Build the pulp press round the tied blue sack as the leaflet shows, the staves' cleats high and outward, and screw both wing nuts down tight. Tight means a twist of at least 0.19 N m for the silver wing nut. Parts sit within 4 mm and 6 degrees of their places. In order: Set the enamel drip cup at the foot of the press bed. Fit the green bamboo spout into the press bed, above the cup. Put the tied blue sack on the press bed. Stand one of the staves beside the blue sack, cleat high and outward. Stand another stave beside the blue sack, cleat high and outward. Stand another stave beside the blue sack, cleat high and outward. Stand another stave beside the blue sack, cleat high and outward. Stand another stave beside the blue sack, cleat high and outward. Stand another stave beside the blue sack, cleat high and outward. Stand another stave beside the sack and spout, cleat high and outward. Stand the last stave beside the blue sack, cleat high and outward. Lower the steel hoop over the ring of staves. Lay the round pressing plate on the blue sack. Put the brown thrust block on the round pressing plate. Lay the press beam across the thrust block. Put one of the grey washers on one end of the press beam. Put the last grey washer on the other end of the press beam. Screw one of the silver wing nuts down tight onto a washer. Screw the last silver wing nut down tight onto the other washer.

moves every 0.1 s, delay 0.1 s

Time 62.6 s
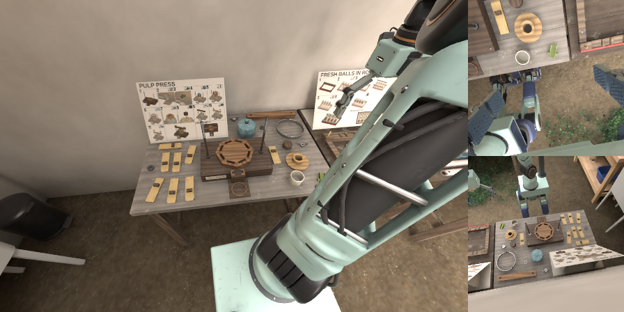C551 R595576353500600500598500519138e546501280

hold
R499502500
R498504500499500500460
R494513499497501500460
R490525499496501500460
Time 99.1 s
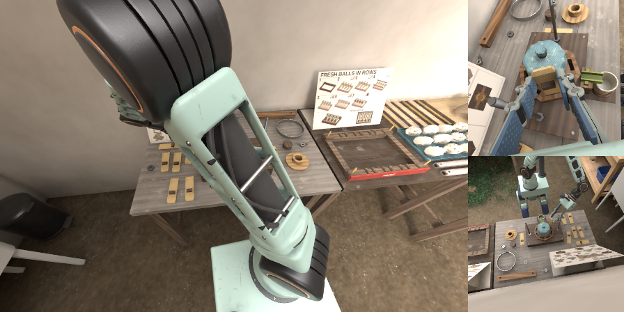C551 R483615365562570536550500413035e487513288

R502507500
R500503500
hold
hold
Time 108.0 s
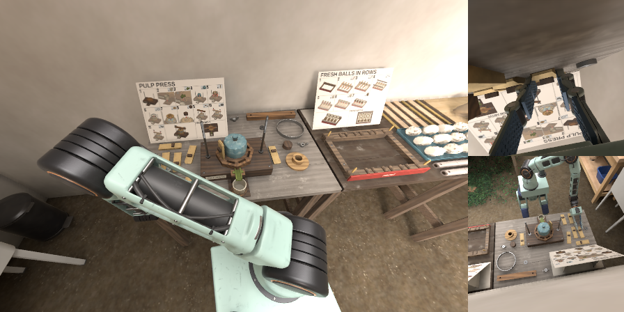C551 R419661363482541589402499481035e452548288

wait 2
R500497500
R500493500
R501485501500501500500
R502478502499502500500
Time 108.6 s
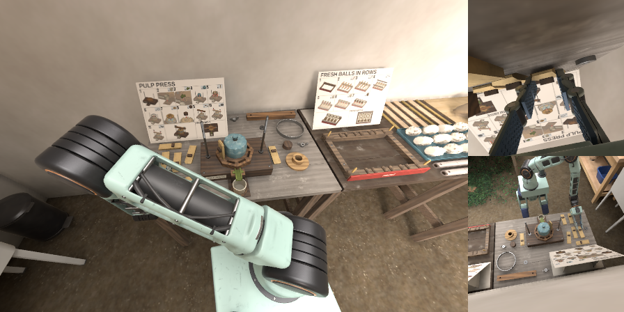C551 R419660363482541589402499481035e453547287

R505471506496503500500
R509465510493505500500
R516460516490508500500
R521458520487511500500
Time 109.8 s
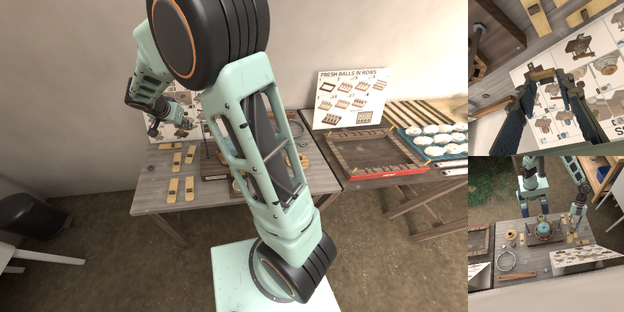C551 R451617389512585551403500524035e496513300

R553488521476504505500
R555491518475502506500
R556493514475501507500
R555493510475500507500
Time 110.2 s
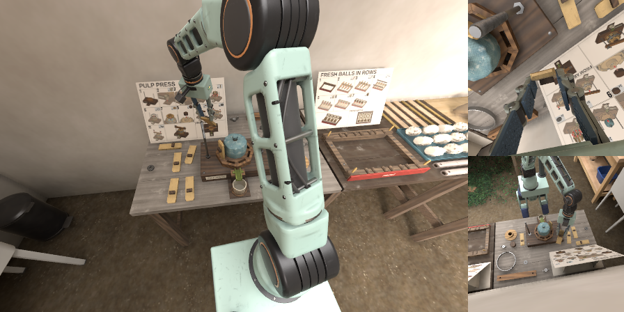C551 R474612398506598517404501529035e512515313

R556492506474500508500
R554494502474499508500
R549499498476499507500
R540506495479499506500
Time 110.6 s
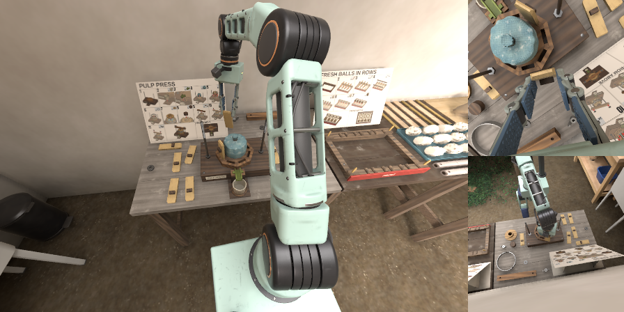C551 R495608401495599484404500528035e525526329

R526513491485499503500
R515519489491499501500
R505520490496499500500
R500518493
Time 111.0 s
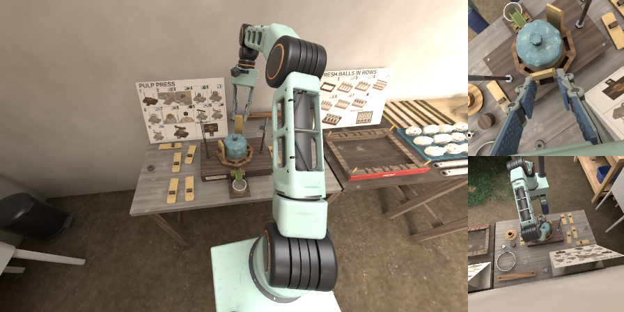C551 R508613397489592462404499527035e532537338

R499512496
R500507499
R500503500
hold
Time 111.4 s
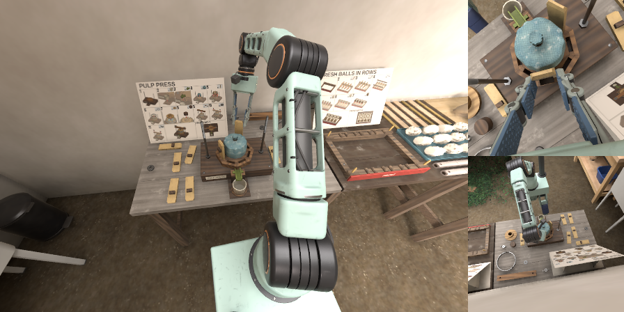C551 R508618396489591461403500526035e533537338

hold
hold
R500501500
hold
R500503500
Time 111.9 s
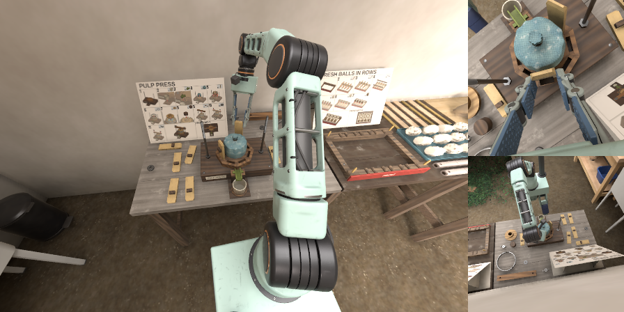C551 R508619396489591461403500526035e533537338

R499504500500500501500
R499505500
R500506500
R500509500
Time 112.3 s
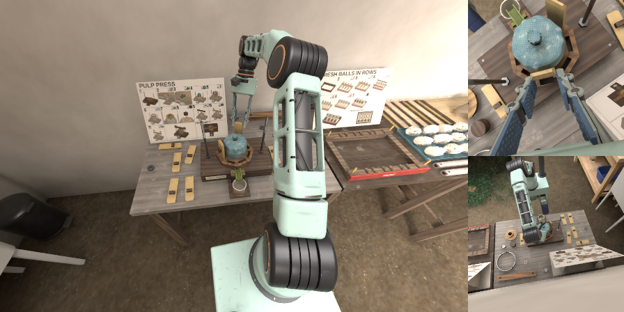C551 R508621396488591461403499526035e533538339

R500511500
R500512499
R500511499
R500508500
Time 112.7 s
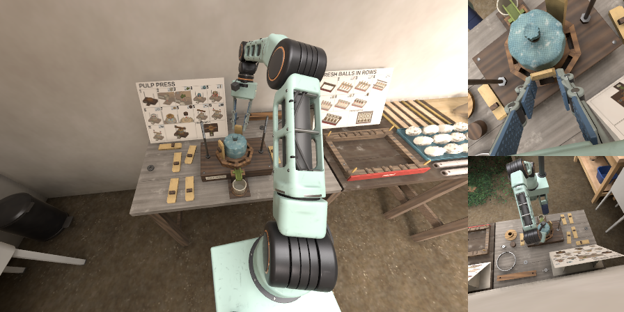C551 R508625396489592461404499526035e533539339

R500505500
hold
hold
R500502500499500500515
R500502500499500500506
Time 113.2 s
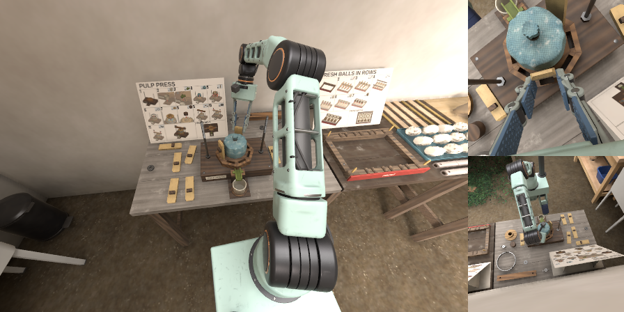C551 R508626396488591461404499526035e533540340

R500502500500500500500
hold
R500498500
R500496501
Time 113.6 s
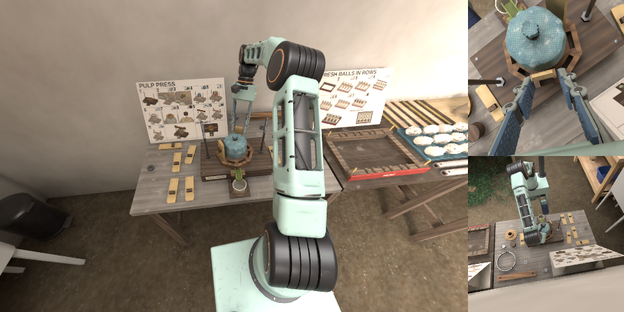C551 R508627396488591461404499526041e533540340

R501492503
R501487505
R500482505
R499478506501500500500
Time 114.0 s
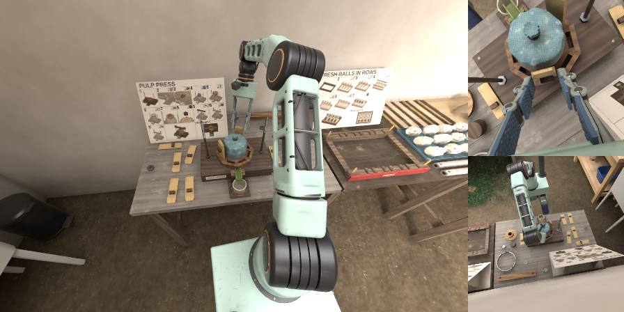C551 R508624397488591461404499526041e533540340

R492475505504499500505
R481477501508498499500
R467482497513497499500
R456489493518496498500
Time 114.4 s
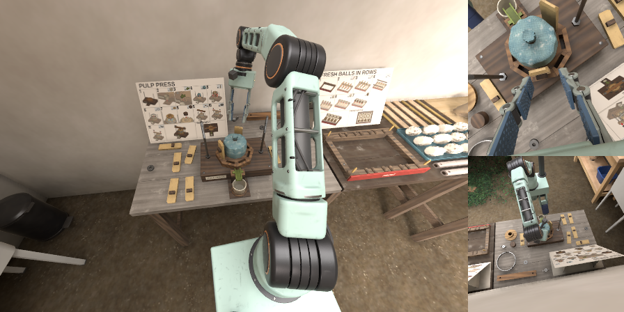C551 R506615399489593465403498525046e531535337

R448495490522494497500
R444499488524491496500
R444502488525488493500
R446503488525485490500
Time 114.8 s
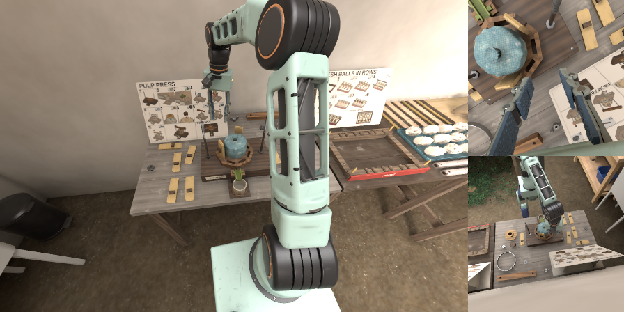C551 R483611395495600496401496514046e523519321

R450505485525483487500
R455508480524482485500
R461512472522483486500
R467516464519486489500
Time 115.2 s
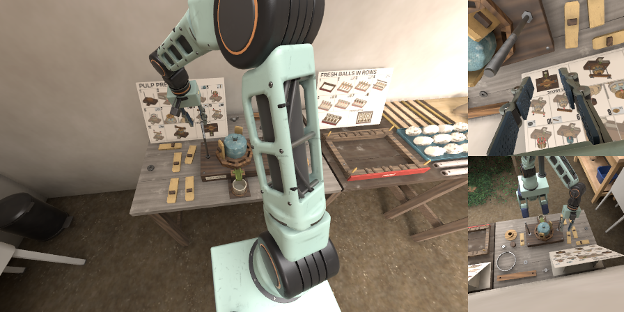C551 R461614388510594533401514491046e509512307

R474520456516490493500
R478522451512494498500
R482525448510498503500
R484527446508500507500
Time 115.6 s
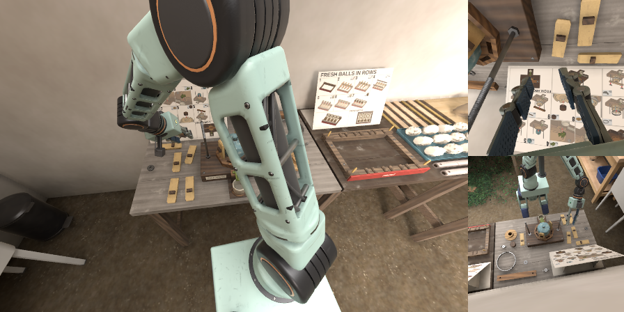C551 R448622370512582556406528481046e498509295

R486527447506502509500
R486528446505503511500
R487530448504503511500
R489530452503503511500
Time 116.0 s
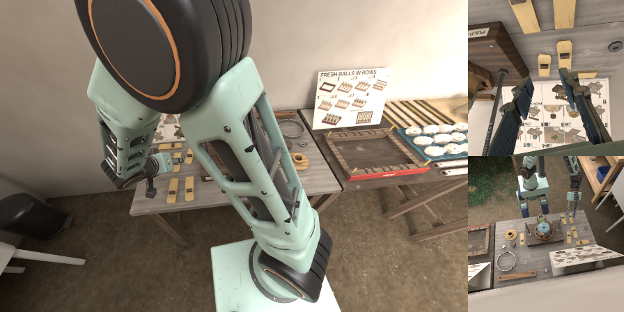C551 R441634346503576565403517484046e490510286

R491530459503503510500
R493527468502502509500
R495521478501502506500
R497515486500501504500
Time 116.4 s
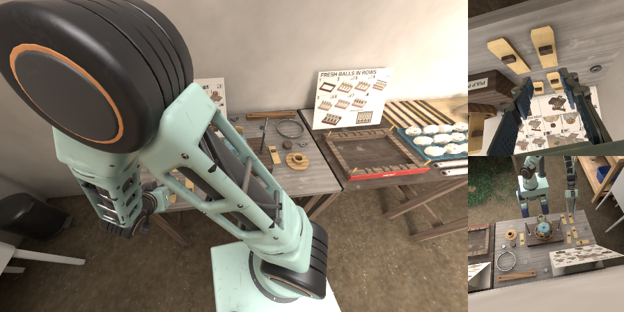C551 R438645329495572569401505488046e479516282

R498508493
R500503498
hold
hold
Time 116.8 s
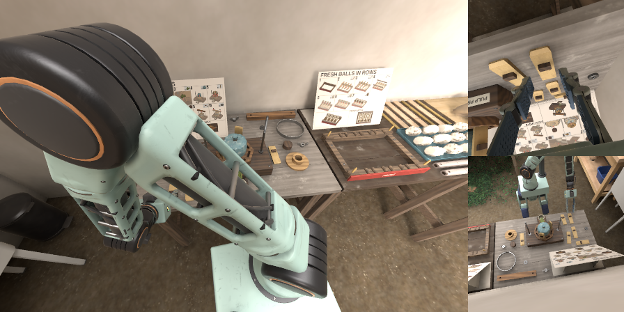C551 R436651324492572569401500489046e474519281

R500502501
R499506501500501500500
R499511501
R499515501500501500500
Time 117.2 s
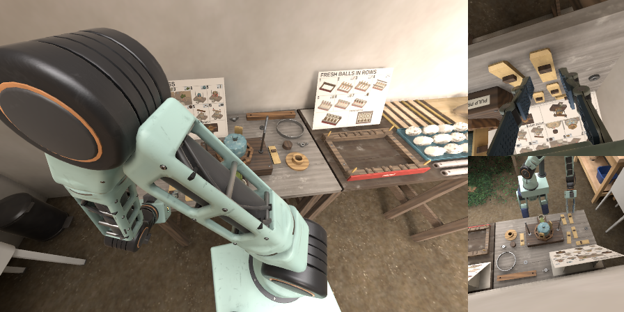C551 R436652324493572569400500490046e473520281

R500516500
R500516500
R500512500
R500506500
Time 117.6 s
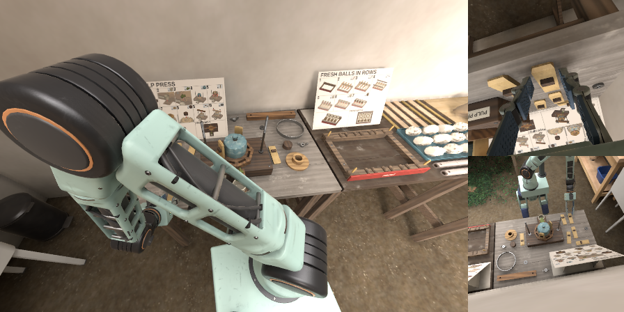C551 R436659324493572569400500491046e468525282

R500502499
hold
R500500500500500500481
hold
hold
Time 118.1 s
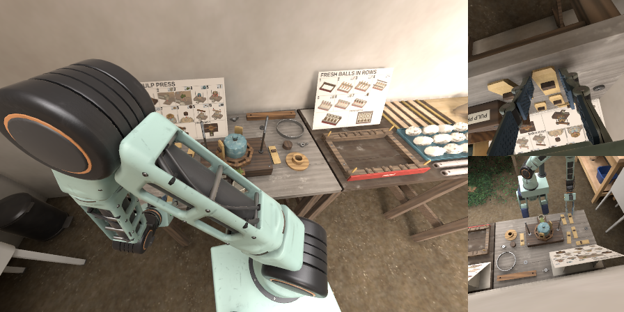C551 R436660324493572569400500491045e467526283

hold
hold
hold
R500497500
R500493500
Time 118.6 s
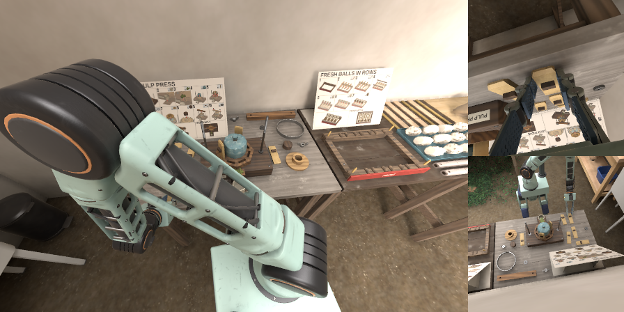C551 R436660324493572569400500491035e467526283

R500486502499500500500
R500480506498501500500
R500474514497502500500
R500470523495502500500
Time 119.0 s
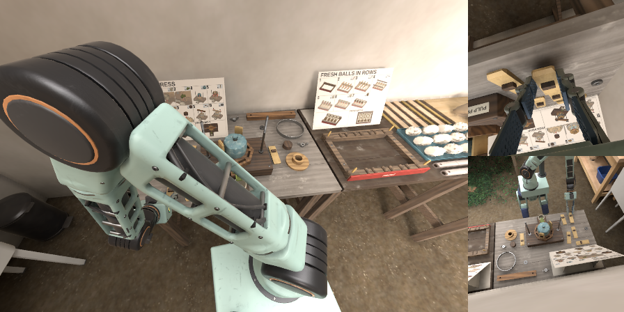C551 R436655325493573568400499491035e472522283

R501468532493503500500
R502466540491504500500
R503466546490504501500
R505466549490505501500
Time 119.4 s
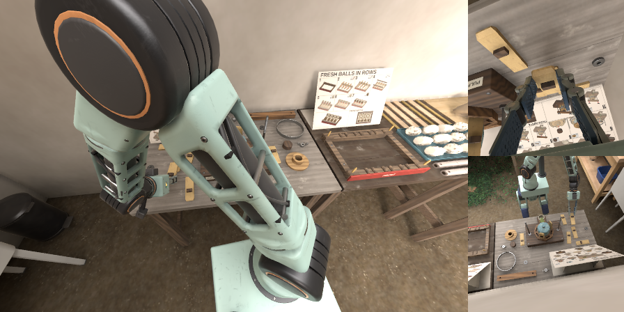C551 R436641338497580560400499496035e487512287

R508466549490506502500
R511467550490506502500
R515468551489507503500
R518471549489508504500
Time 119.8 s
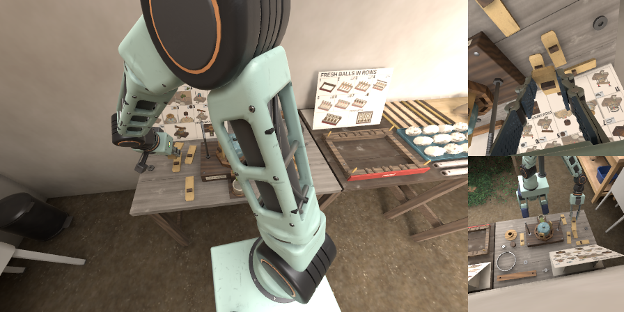C551 R440626360499588547400496505035e500509294

R524473548489510504500
R530475547489511505500
R535479543489512506500
R540482540489514507500
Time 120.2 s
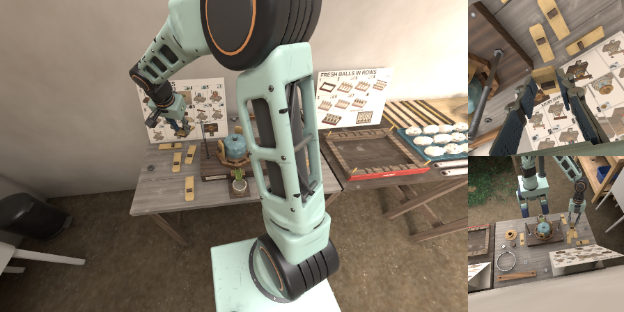C551 R448615379499594533402493519035e509510305

R545486535489515508500
R549489531490515508500
R553492526489516509500
R555494521488517510500
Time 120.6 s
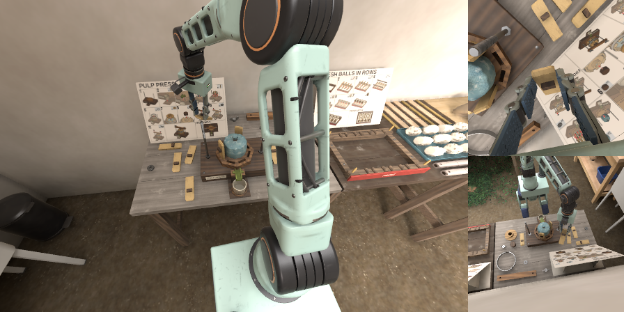C551 R467607395494598517409487540035e519514314

R558497516487517511500
R558498510486516511500
R558500502484515512500
R556501495482515514500
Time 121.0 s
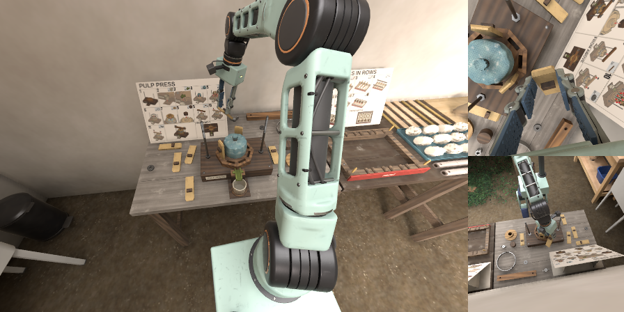C551 R494605404478598499427484566035e533519321

R552501485480513517500
R546502478478511518500
R534506473479507517500
R523511471482505516500
